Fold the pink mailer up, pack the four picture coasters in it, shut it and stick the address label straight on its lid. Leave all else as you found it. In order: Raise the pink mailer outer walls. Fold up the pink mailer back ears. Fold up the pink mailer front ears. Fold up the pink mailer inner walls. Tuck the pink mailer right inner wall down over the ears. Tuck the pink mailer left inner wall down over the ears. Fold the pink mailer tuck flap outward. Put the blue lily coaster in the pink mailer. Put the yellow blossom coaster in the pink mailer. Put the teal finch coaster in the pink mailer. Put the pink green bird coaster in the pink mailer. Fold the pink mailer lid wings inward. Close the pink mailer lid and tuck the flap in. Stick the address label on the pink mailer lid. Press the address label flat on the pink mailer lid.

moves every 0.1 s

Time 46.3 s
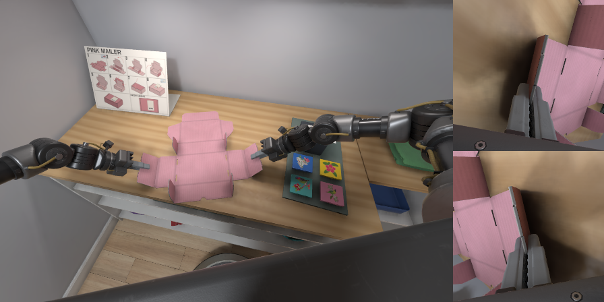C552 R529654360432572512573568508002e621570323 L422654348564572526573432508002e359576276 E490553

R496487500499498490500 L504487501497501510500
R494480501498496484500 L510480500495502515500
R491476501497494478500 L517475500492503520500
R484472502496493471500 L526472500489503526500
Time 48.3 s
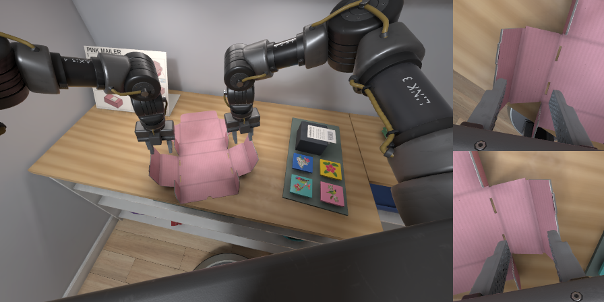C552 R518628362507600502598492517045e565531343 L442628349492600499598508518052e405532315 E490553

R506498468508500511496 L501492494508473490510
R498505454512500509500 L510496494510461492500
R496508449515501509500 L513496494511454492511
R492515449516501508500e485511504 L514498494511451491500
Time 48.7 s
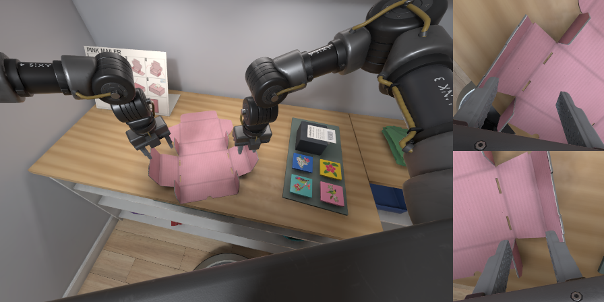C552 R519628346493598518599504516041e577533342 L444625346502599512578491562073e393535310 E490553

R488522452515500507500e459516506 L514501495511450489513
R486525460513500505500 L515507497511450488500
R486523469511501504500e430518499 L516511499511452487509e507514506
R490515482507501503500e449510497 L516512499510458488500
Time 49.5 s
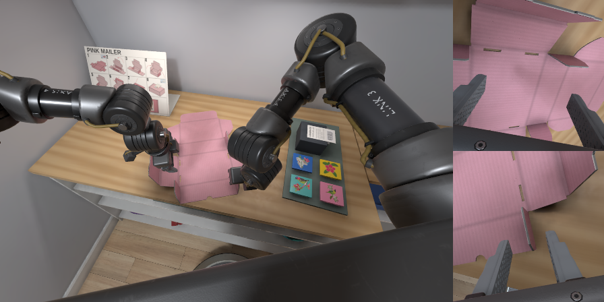C552 R513639327485591539598510517041e550541343 L454630344502592538484462591095e396544313 E490553

hold
hold
hold
hold
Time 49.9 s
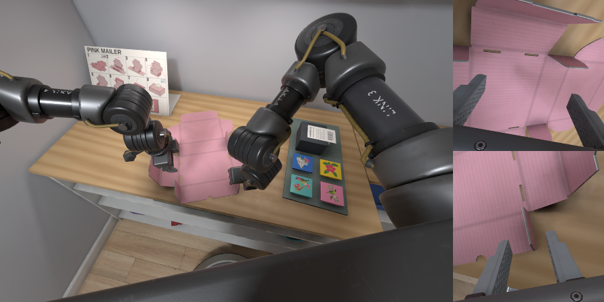C552 R513639327485591539598509517041e550541343 L454630345502592538484463591095e397544313 E490553

R501500500
R501499500
hold
L500500500
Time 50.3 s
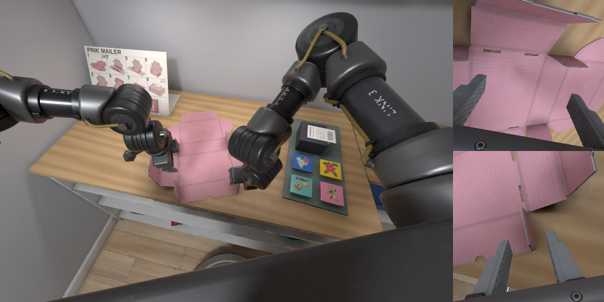C552 R514639328485591539598509517041e551540343 L454630345502592538484463591095e397544313 E490553

hold
hold
R497517505505500499491
R495534510510500499483e465531495
R493542511513500500500e455541491
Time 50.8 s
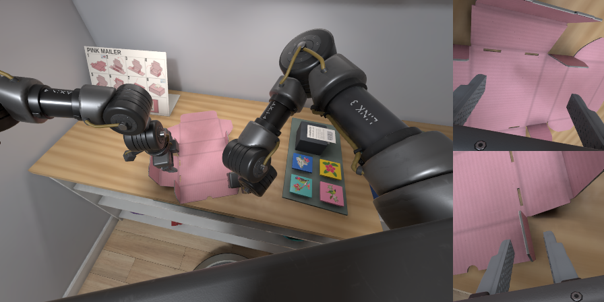C552 R512647330486588546598507517029e544546342 L454630345502592538484463591095e396544313 E490553

R493536510512500500464e461539488
R496523506508500500500e476527493
hold
hold
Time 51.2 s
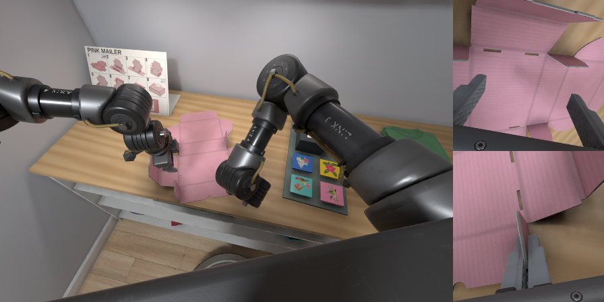C552 R511655333485583554598506518002e534557340 L454630345502592538484462591095e397544314 E490553

R501503501499500500500
R501502502494500498500
R501501503489501497500
R501499505481501495500
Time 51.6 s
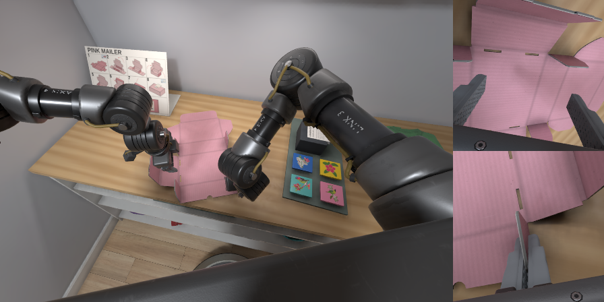C552 R511654333488588546598505517003e542554342 L454630345502592538484462591095e397544314 E490553

R500497507475500494500
R499496509470500493500
R499496510468500493500
R498497511466500493500
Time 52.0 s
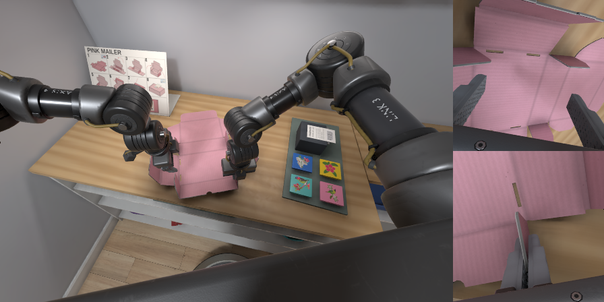C552 R510652337497600509599501517003e559548345 L454630345502592538484462591095e396544314 E490553

R498498511465500493500e499498501
R498500511464500494500
R499501511465500494500
R499503510468501494500
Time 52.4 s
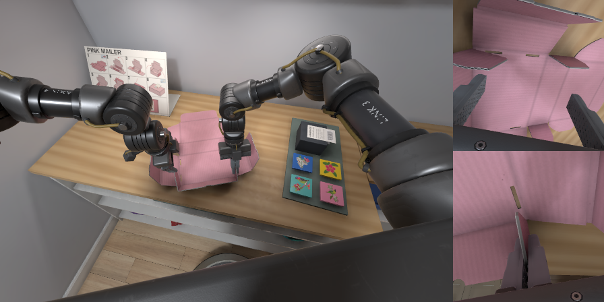C552 R510651341506591460599501517003e553550344 L454630345502592538484463591095e396544313 E490553

R498505508472501494500
R496504505483501497500 L498508499
R496503502494500499500 L495517498500499499500
L496520498
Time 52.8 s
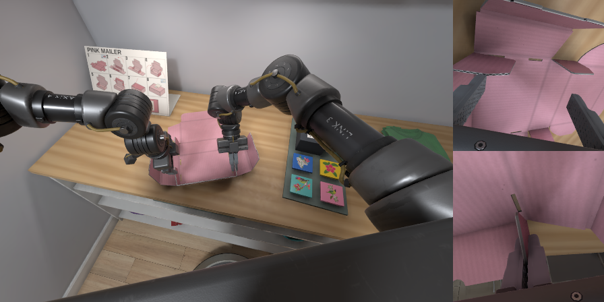C552 R509651343510581442599500517002e536557340 L453634344502592538483463591095e396546313 E490553

L499516499
L500512500
R500503500499501500523 L500509500
L499507500
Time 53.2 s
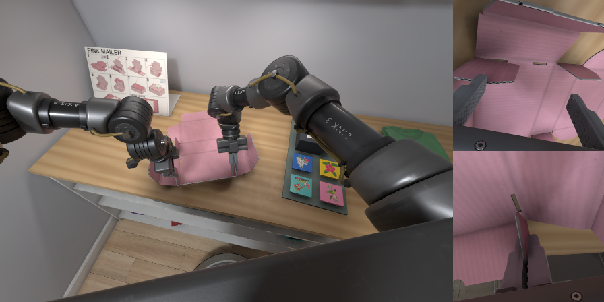C552 R509652343509581442599500516004e535557340 L452637344502592538483463591094e395550313 E490553

hold
R499501500500500501500
L499506502501500501500
hold
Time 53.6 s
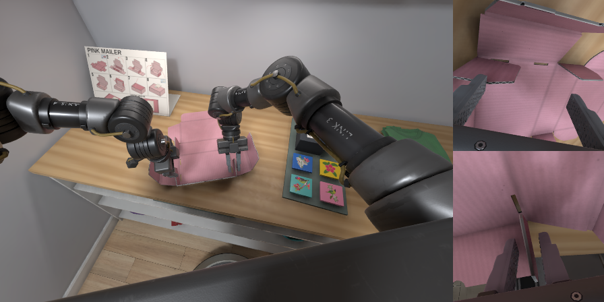C552 R509652343509581442599501516025e536558340 L453637344502593537484464592095e395550313 E490553

R499499501
R499487506506499501500 L499507504
R498470512514499502506 L498508506
R497460524521499503500 L498509508
